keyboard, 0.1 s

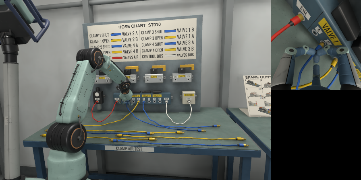R -75 369 1370, 3 74 67, 97 -18 14, 4, tips 0 -10 133, 10 6 129, -7 6 134. Base. Camera 463, -1 19 98, 100 4 0

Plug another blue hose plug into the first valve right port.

> f1 w1 x4 thumb 0 1 -1 index -1 0 -1 middle 1 -1 -1
